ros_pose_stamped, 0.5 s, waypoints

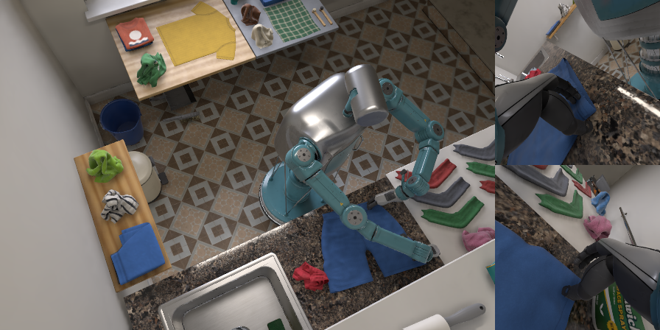R 674 -43 934, 13 -7 -99, 42 91 -1, 52, tips 15 13 124, 21 80 125, 4 80 125. L 389 -7 930, 0 0 -100, 41 91 0, 52, tips 15 -13 124, 21 -80 125, 4 -80 126. Base. Camera 360 -826 2539, -28 28 -92, 66 75 3
right_pose: {position: {x: 0.6737, y: -0.0425, z: 0.9338}, orientation: {x: 0.215, y: 0.974, z: -0.020, w: 0.070}}
right_gripper: {position: 0.0519}
right_thumb: {thumb_x: 0.0152, thumb_y: 0.0133, thumb_z: 0.1242}
right_index: {index_x: 0.0211, index_y: 0.0799, index_z: 0.1250}
right_middle: {middle_x: 0.0042, middle_y: 0.0804, middle_z: 0.1252}
left_pose: {position: {x: 0.3889, y: -0.0073, z: 0.9296}, orientation: {x: 0.209, y: 0.978, z: -0.001, w: 0.003}}
left_gripper: {position: 0.0520}
left_thumb: {thumb_x: 0.0148, thumb_y: -0.0131, thumb_z: 0.1241}
left_index: {index_x: 0.0211, index_y: -0.0801, index_z: 0.1255}
left_middle: {middle_x: 0.0043, middle_y: -0.0802, middle_z: 0.1257}
base: {forward: 0.0000, left: 0.0000, turn_left: 0.000}

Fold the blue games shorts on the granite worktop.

right_pose: {position: {x: 0.6736, y: -0.0400, z: 0.9277}, orientation: {x: 0.215, y: 0.973, z: -0.020, w: 0.083}}
right_gripper: {position: 0.0523}
right_thumb: {thumb_x: 0.0154, thumb_y: 0.0129, thumb_z: 0.1242}
right_index: {index_x: 0.0210, index_y: 0.0800, index_z: 0.1250}
right_middle: {middle_x: 0.0042, middle_y: 0.0802, middle_z: 0.1255}
left_pose: {position: {x: 0.3885, y: -0.0070, z: 0.9276}, orientation: {x: 0.208, y: 0.978, z: -0.001, w: 0.001}}
left_thumb: {thumb_x: 0.0147, thumb_y: -0.0128, thumb_z: 0.1241}
left_index: {index_x: 0.0210, index_y: -0.0795, index_z: 0.1256}
left_middle: {middle_x: 0.0043, middle_y: -0.0797, middle_z: 0.1255}
base: {forward: -0.0001, left: 0.0000, turn_left: 0.000}
